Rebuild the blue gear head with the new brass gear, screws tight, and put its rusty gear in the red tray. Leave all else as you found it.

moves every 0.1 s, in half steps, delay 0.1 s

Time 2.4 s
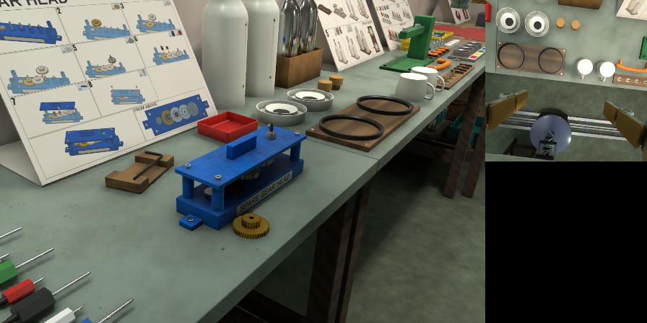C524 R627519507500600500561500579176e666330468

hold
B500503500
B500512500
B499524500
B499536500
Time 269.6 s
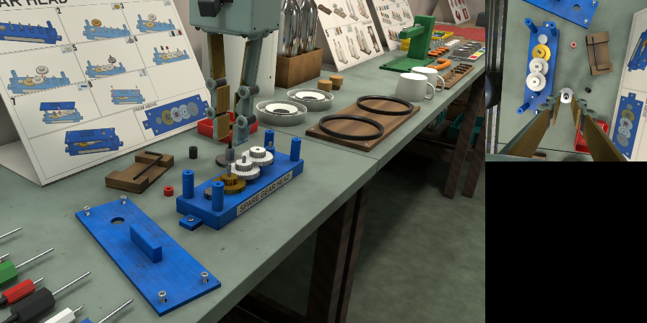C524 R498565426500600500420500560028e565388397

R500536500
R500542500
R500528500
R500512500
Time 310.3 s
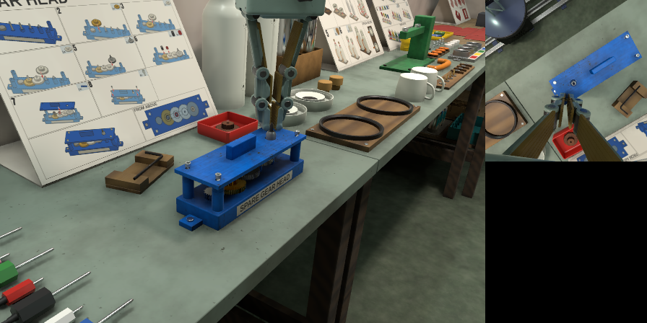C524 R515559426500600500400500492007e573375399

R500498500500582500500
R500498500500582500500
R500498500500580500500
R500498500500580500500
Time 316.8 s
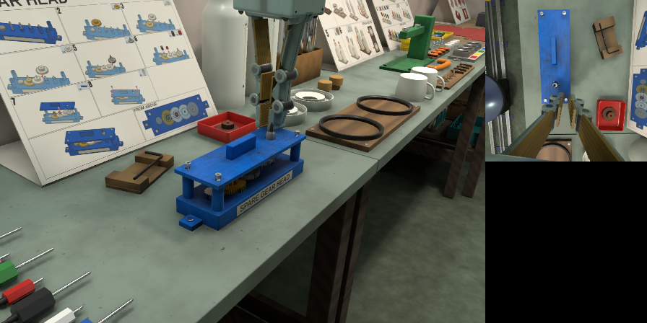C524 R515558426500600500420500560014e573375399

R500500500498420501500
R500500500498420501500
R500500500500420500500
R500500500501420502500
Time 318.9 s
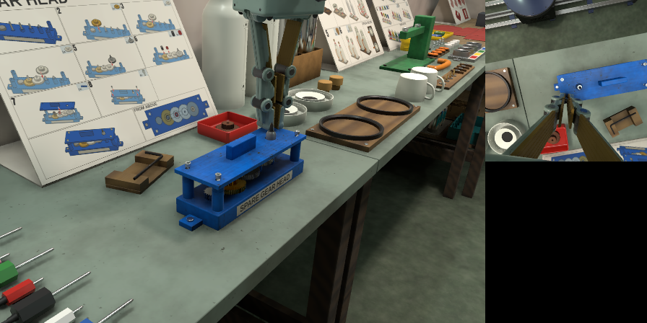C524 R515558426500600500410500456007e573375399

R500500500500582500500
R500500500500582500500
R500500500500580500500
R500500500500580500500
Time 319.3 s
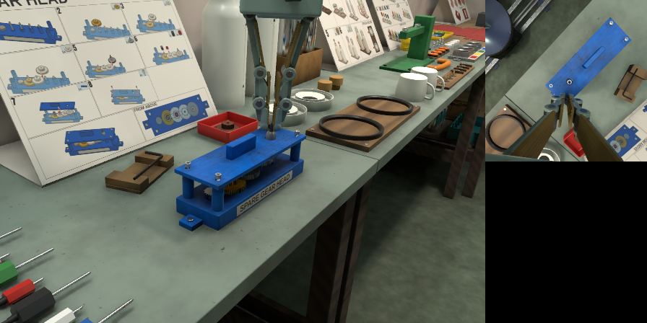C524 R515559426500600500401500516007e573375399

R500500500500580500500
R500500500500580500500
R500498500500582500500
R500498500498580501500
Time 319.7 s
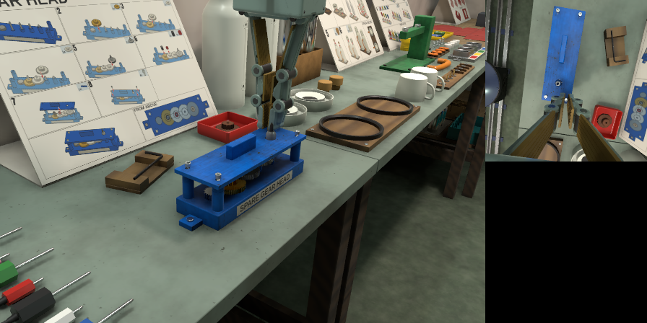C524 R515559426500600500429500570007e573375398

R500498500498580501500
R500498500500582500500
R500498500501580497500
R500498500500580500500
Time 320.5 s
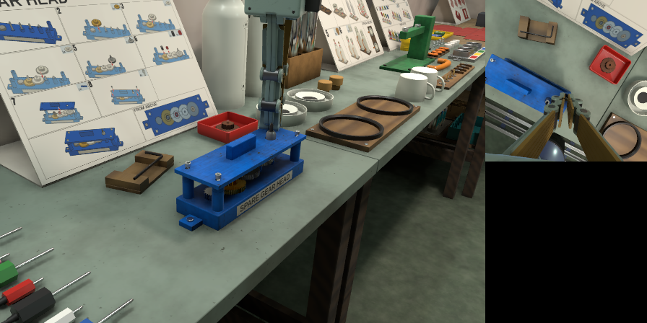C524 R515559426500600500542501591007e573375399

R500498500500580500500
R500498500500580500500
R500498500500580500500
R500498500500580500500
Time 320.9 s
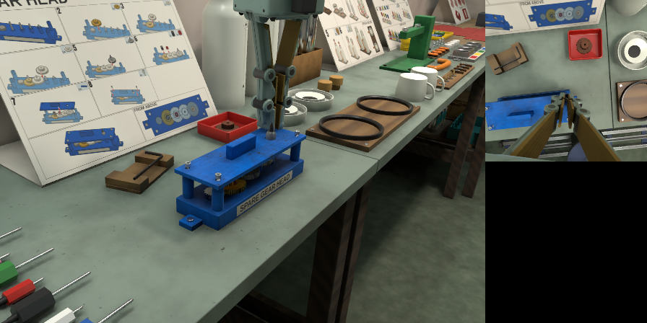C524 R515559426500600500586500550007e573375398

R500498500498582501500
R500498500498582501500
R501498502500580500500
R501498502502580499500
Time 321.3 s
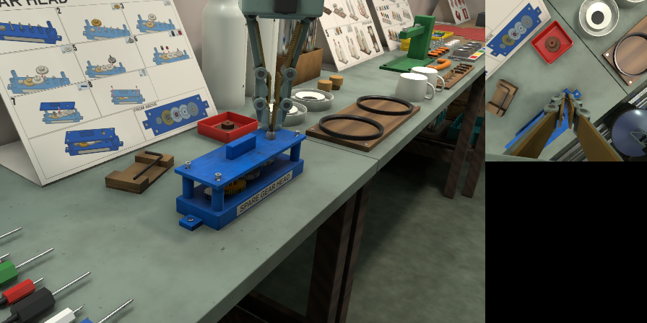C524 R515559426500600500600500491007e573375399

R500498500500580500500
R500498500498580501500
R500498500500580500500
R501498502500580500500
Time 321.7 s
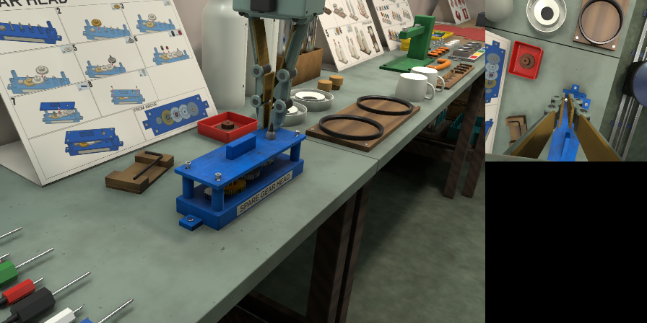C524 R515559426500600500576500435007e573375399

R500498500500580500500
R500498500500582500500
R500498500500582500500
R501498502500580500507
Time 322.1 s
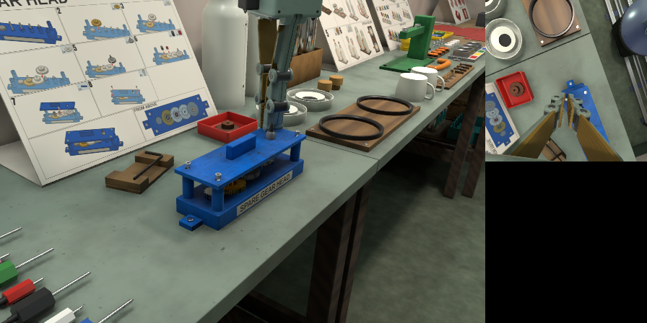C524 R515559426500600500525500403007e573375399

R500498500500560500500
R500498500500526500500
hold
hold
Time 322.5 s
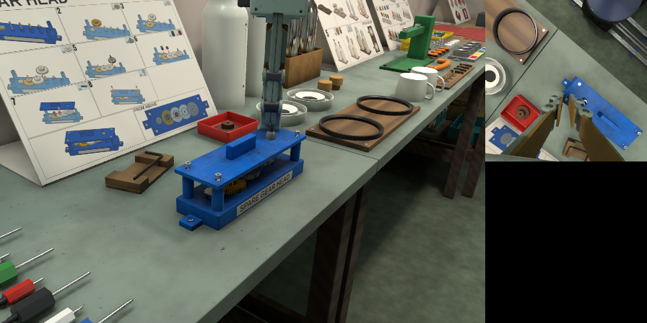C524 R515558426500600500491500400014e573375399

hold
R500500500500494500500
R500500500500466500500
R500500500500436500500
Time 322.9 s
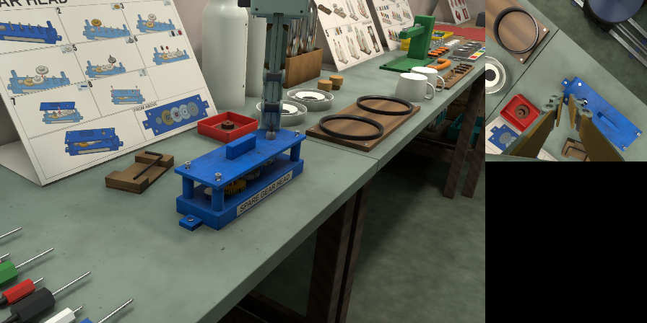C524 R515558426500600500501500400014e573375399

R500500500500420500500
R500500500500418500500
R500500500500420500500
R500500500500420500500
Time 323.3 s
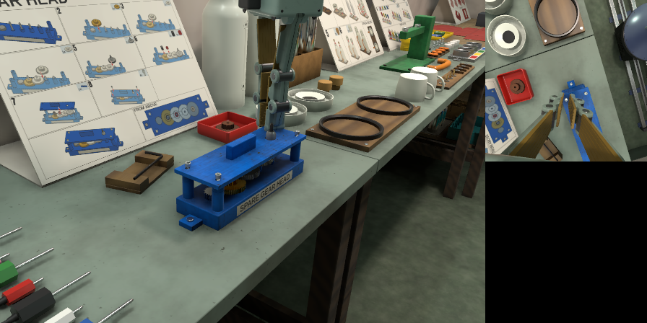C524 R515558426500600500558500419014e573375399

R500500500500418500500
R500500500500418500500
R500500500500420500500
R500500500500420500500
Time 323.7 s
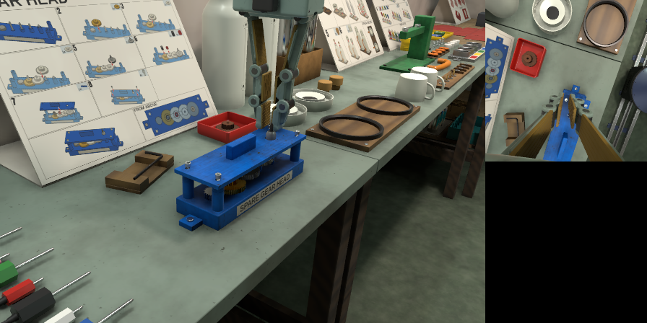C524 R515558426500600500595500467014e573375399

R500500500500420500500
R500500500500420500500
R500500500500420500500
R500500500500420500500
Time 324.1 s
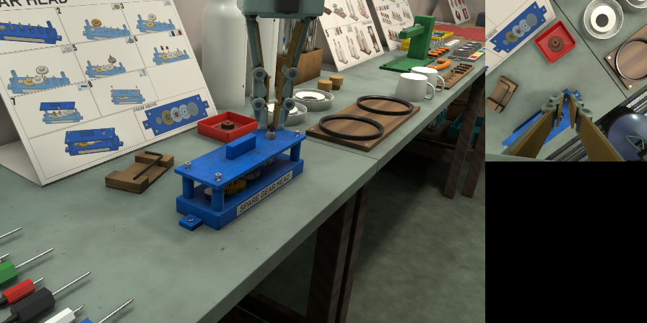C524 R515558426500600500596500527014e573375399

R500500500500420500500
R500500500500418500500
R500500500500418500500
R500500500500420500500
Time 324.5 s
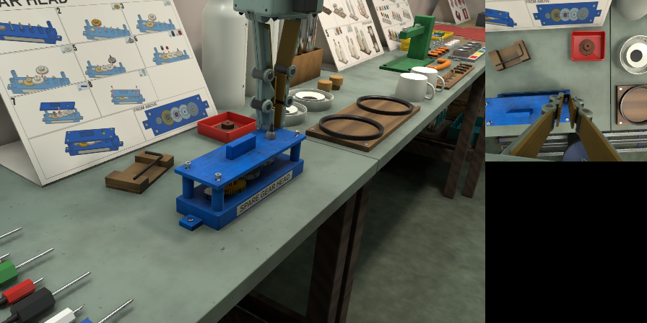C524 R515558426500600500562500578014e573375399

R500500500500420500500
R500500500500420500500
R500500500500420500500
R500500500500420500500
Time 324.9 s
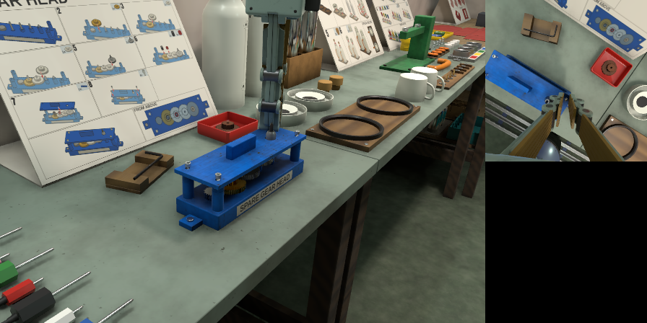C524 R515558426500600500507500600014e573375399

R500500500500418500500
R500500500500418500500
R500500500500420500500
R500500500500420500500
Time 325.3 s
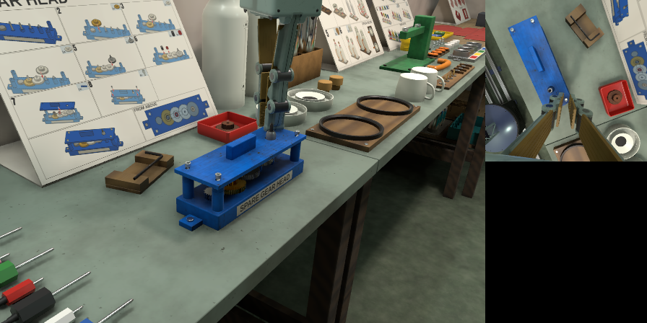C524 R515558426500600500447500585014e573375399

R500500500500420500500
R500500500500420500500
R500500500500420500500
R500500500501420502500
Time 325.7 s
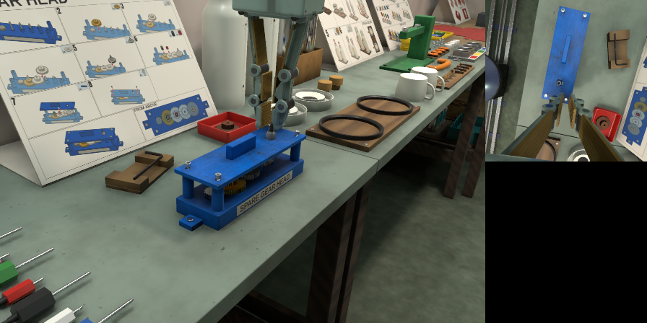C524 R515558426500600500408500540014e573375399

R500500500501420502500
R500500500500418500500
R500500500500418500500
R500500500500420500500
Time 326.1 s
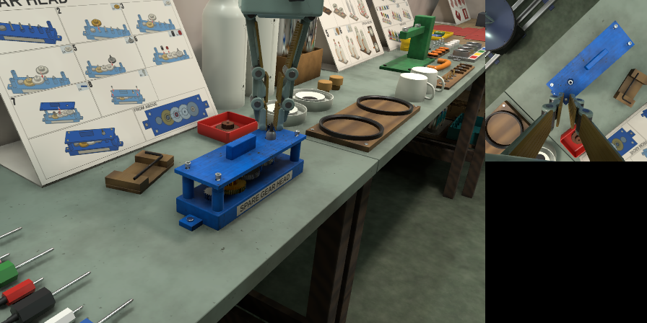C524 R515559426500600500402500479014e573375399

R500500500500420500500
R500500500500420500500
R500500500500442500500
R500500500500474500500
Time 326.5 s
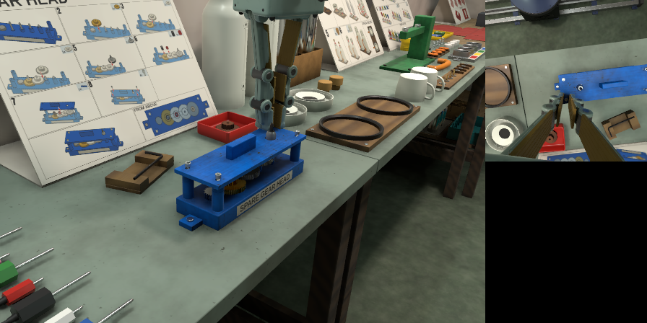C524 R515558426500600500427500431014e573375399

hold
R500500500500500500492
hold
hold
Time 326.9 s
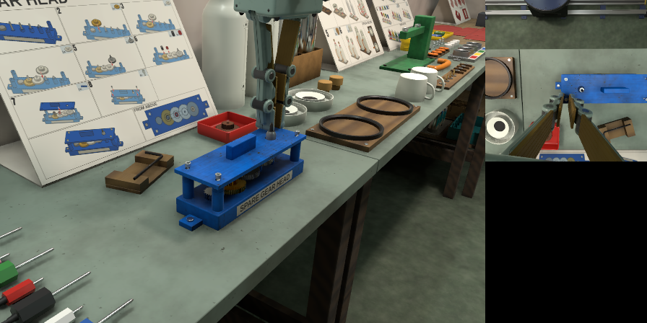C524 R515558426500600500430500429008e573375399

hold
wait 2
R500500500500534500500
R500500500500568500500
R500500500500582500500
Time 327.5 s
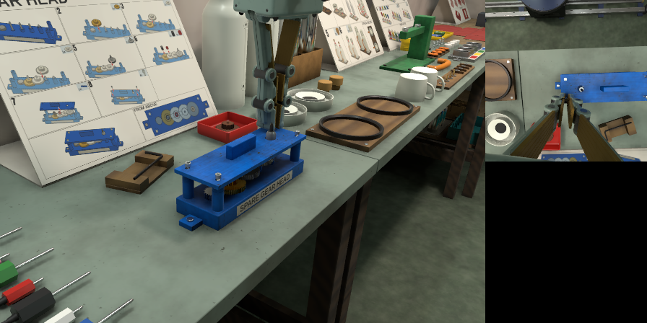C524 R515558426500600500418500442007e573375399

R500500500500582500500
R500500500500580500500
R500500500500580500500
R500500500500582500500
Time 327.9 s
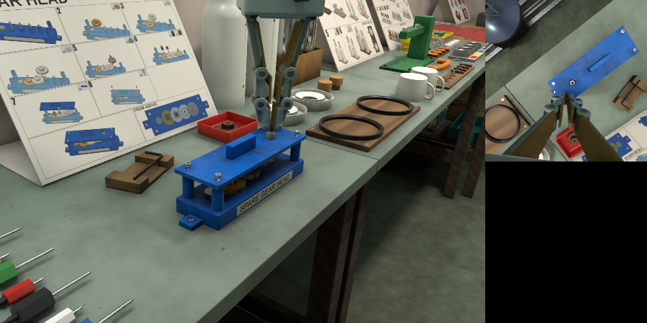C524 R515558426500600500400500500007e573375398

R500500500498582501500
R500500500498580501500
R500500500500580500500
R500500500502580499500
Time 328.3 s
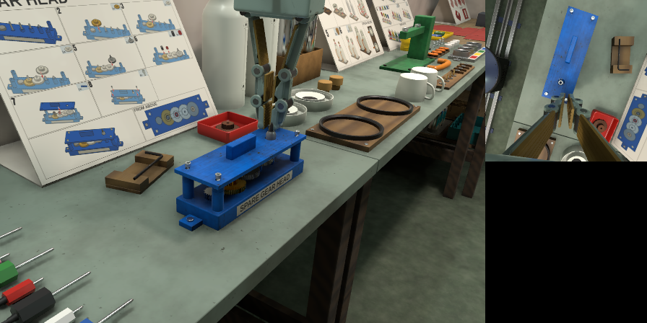C524 R515559426499600500419500558007e573375399

R500500500500580500500
R500500500498580501500
R500500500497582499500
R500500500499582498500
